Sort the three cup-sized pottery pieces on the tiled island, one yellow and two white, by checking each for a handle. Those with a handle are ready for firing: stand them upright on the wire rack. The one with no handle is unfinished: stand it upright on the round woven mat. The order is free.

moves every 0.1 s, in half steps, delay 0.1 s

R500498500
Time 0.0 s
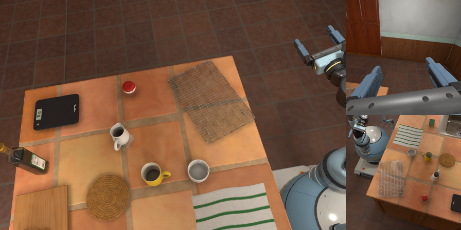C563 R597666402476507597593473525094e709639298

R498498500
R492500499500498500500
R482502499498496498500
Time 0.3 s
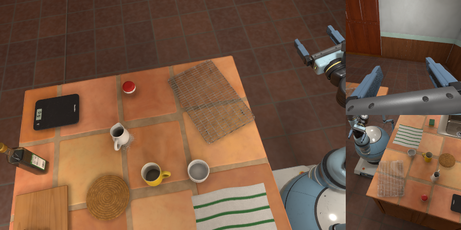C563 R597666402476507597593473525094e708639298

R468506499496492498500
R454510500494488498500
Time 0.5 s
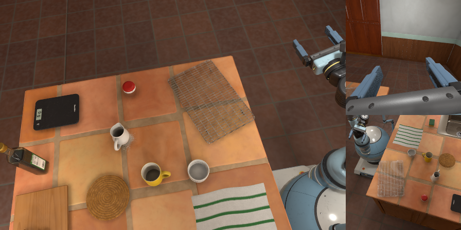C563 R593667402473509596592473528094e707638299

R442516499492484497500
R430520496490482495500e471484536
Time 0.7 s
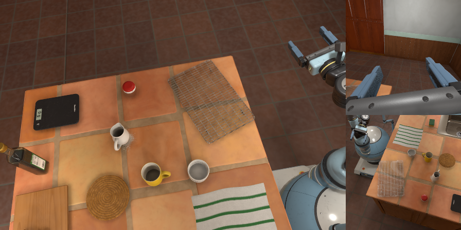C563 R589668402470511595591473532094e704637301

R420524493491480493500e466482543
R406528490489476493500e458482543
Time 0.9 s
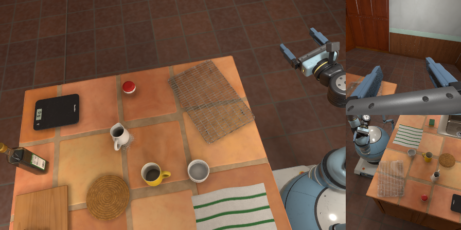C563 R581671402464515592588472539094e700635306

R399532484489474493500e450482542
R392536477487472493500e442484543
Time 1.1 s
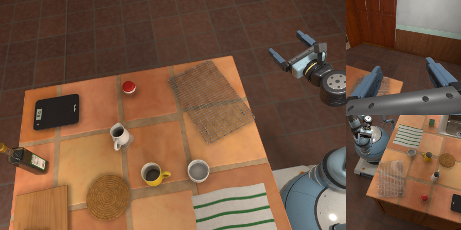C563 R571674401456519588583472548094e695633310

R384544470487468493500e436484545
R379548464487466493500e430486544
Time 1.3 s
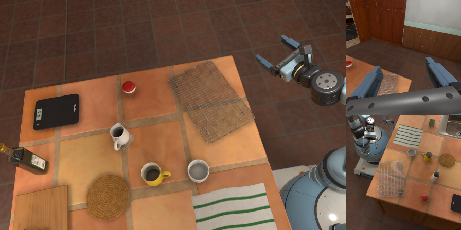C563 R560679398448525582577472557094e688631315

R375552456485466491500e424488542
R374556443485466491500e418492539
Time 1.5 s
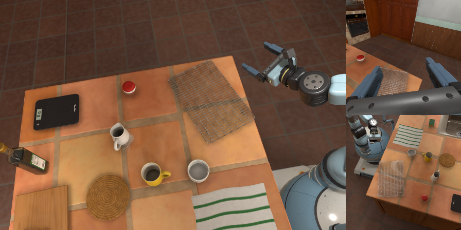C563 R547684394439530574568473568094e680630319

R375560435485464491500e415496537
R376564428485462491500
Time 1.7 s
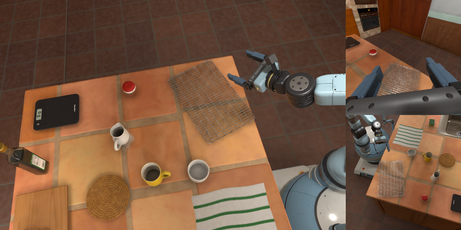C563 R533691387432537564559474577094e671629323

R380566422485464491500
R385568414485464491500
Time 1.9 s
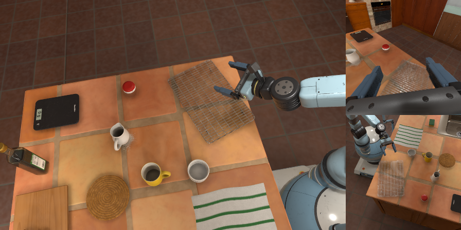C563 R520698380426542552547477585094e661630326

R393570409487464491500
R402572404487464491500e407514510
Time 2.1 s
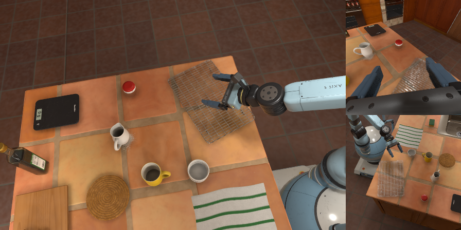C563 R506707368421549537532481593094e651631328

R410572400487466491500e410518501
R416568399487466491500e412520497
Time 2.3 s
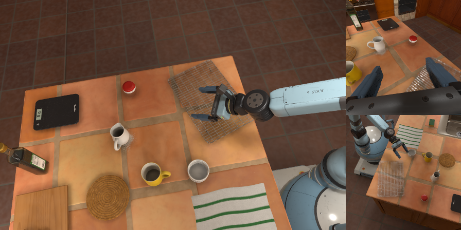C563 R499713360419552528523484596094e641632328

R428566404489468491500e418522497
R436562404489470491500e424524494
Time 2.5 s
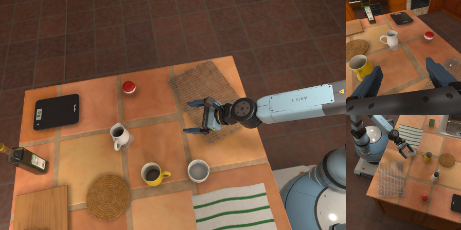C563 R488723347419557513508488599094e632635328

R445558407489474493500e429524490
R455556416491476493500e437524489
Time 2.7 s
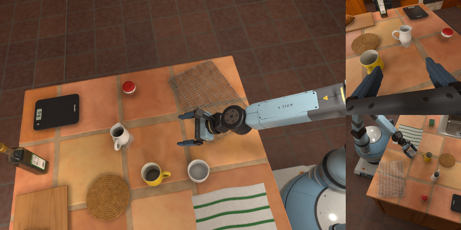C563 R484728340419559505500491600094e625637327

R462550423493478493500e443524489
R468544431492480495500e451522488
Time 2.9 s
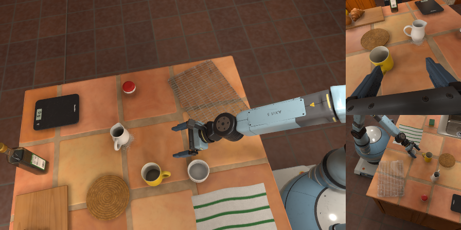C563 R479734331421561497491494599094e619640325

R475536440494484496500e459520489
R482530450494486496500e467516491
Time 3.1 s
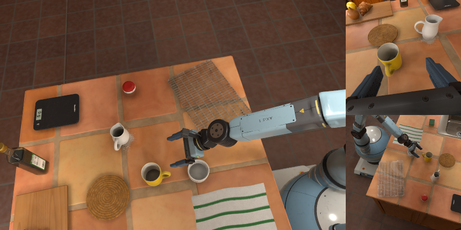C563 R476739324422562490484497599094e614642324

R487524461496490498500e475514492
R490516473496492500500
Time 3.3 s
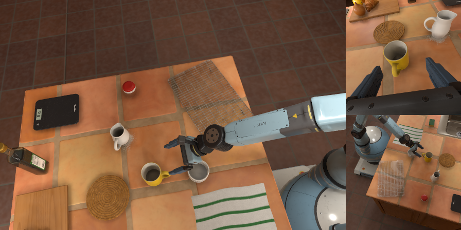C563 R475742319424563485480499598094e611643323

R496508482
R499502494500498498500
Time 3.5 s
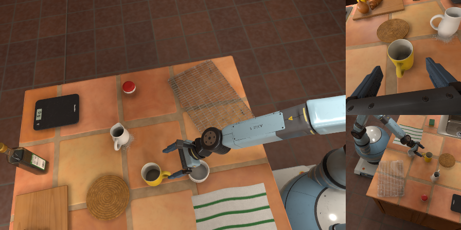C563 R474744316424563482477500597094e610644323

hold
R500498500500500500500
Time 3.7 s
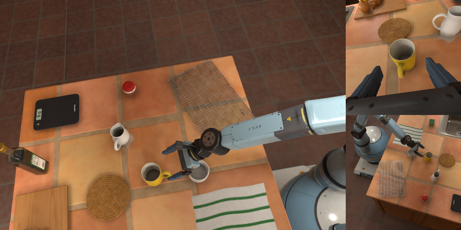C563 R474744316425564482477500597094e610644322

hold
hold
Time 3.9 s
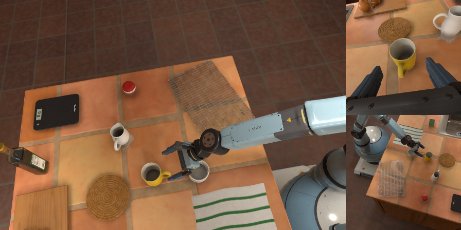C563 R474744316425564482477500597094e610644323

R486510497
R470524496
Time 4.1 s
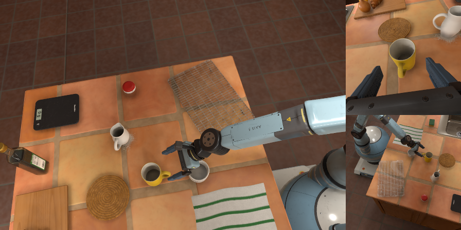C563 R473745316425563482477500597094e609645323

R452540492
R445546489
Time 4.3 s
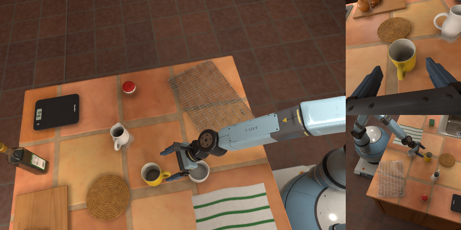C563 R470748315425564482477500597094e603648323

R447548490
R456538492
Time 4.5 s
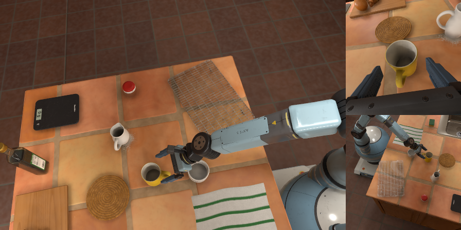C563 R464753314425564482477500597094e597652323

R468528493
R476520494
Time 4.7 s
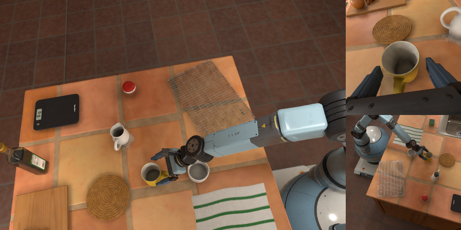C563 R459758313425564482477500597094e593655322

R488508497
hold
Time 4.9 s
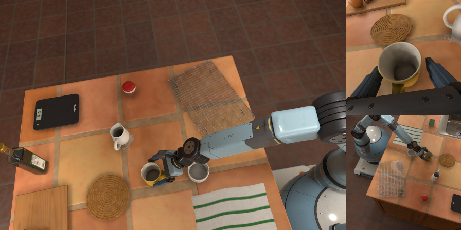C563 R457760313425564482477500597094e591657322

hold
R500498498500500500460
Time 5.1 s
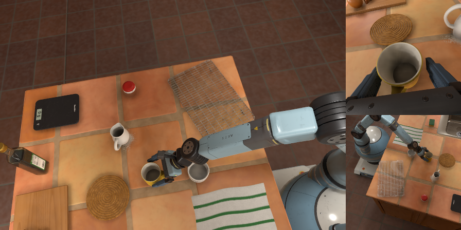C563 R457759313425564482477500597094e591657322

R500498498500500500460
R500498500500500500460
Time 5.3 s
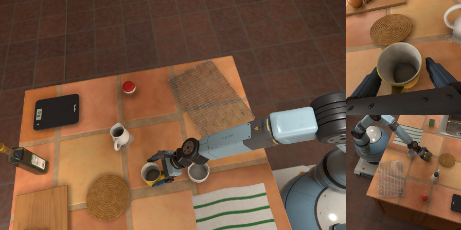C563 R457760313425564482477500597088e591657322

R500496500500500500460e499500492
R500498500500500500490
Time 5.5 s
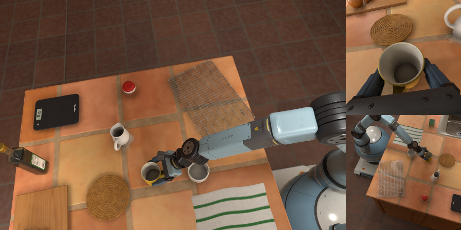C563 R457760313425564482477500597079e591657322

R500498498500500500490
R500498500500500500490
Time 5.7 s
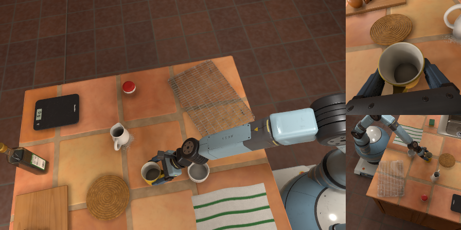C563 R457760313425564482477500597079e591657321

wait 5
R500496500
hold
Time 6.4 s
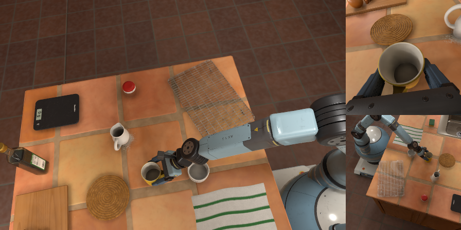C563 R457760313425564482477500597079e591657321

R500494500
hold
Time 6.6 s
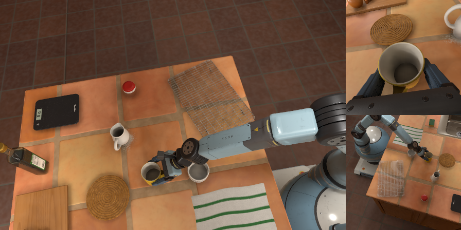C563 R457760313425564482477500597079e591657321

hold
hold
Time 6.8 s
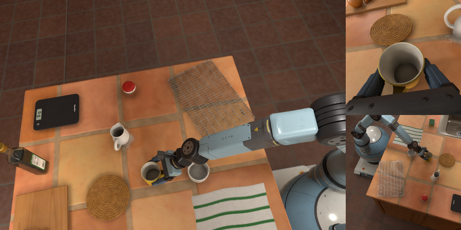C563 R457759313425564482477500597079e591657321

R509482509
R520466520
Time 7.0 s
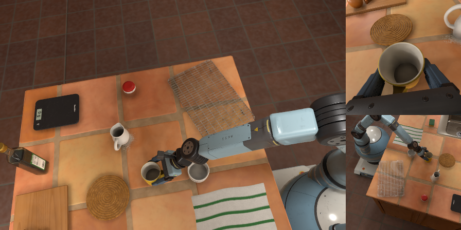C563 R457759313425564482477500597079e592656322

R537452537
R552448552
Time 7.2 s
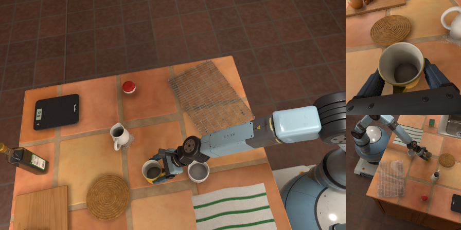C563 R460755316425564482477500597080e596653323

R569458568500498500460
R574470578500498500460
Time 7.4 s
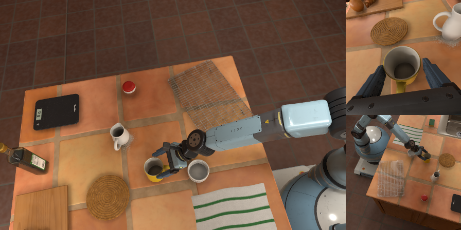C563 R468749324425563482477500597082e603648326

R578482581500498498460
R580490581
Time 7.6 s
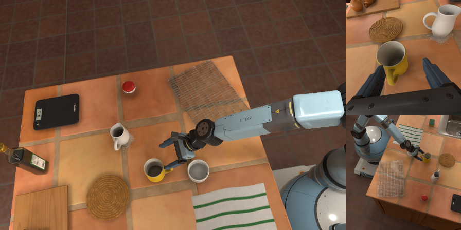C563 R476747333425563482476500597081e609645329

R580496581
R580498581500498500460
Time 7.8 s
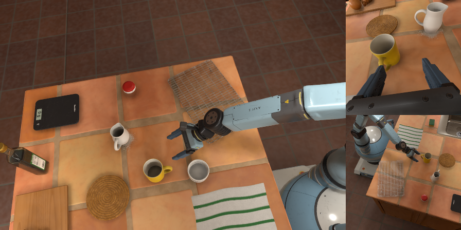C563 R482747339425564482476500597070e614642332

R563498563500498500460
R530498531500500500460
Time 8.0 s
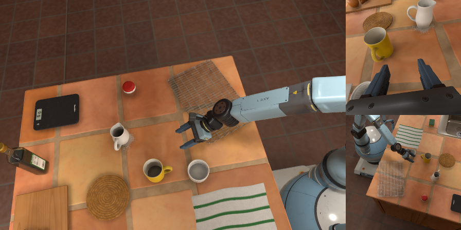C563 R490747348425563481475500597052e619640335

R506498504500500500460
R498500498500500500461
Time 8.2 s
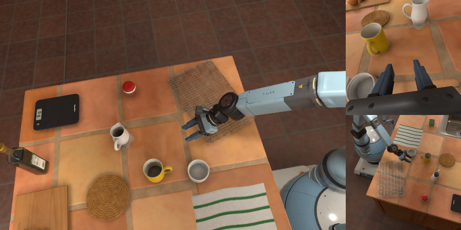C563 R492747350425563481475500597034e619640335

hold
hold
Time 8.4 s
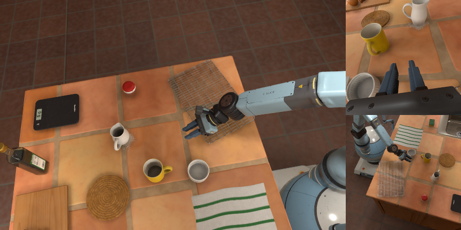C563 R492747350425563481475500597016e619640335

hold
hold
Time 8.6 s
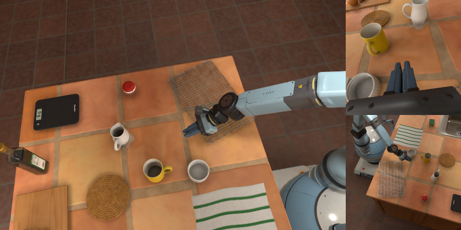C563 R492747350425563481475500597000e619640335

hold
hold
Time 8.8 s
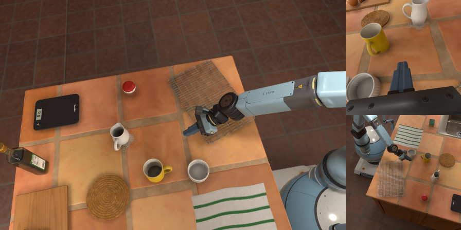C563 R492747350425563481475500597000e619640335

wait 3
R491496487500498500540
R480496472500498500540
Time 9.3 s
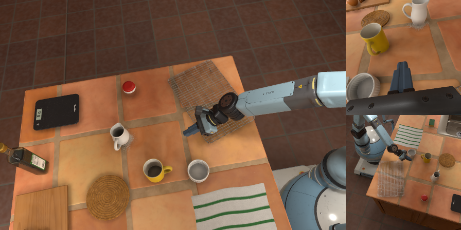C563 R491747349425563481475500597000e619640335

R468496453500494500540
R459494440500492500540
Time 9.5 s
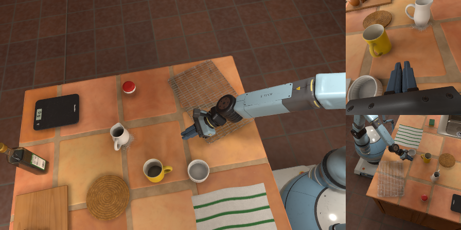C563 R488746345425563479473500596015e617641334

R452494430500490500540
R448492423500488500540
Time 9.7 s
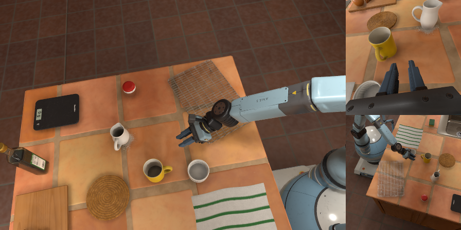C563 R483746337426563477470500595033e614643332

R452492430500488500540
R457494436500490500540
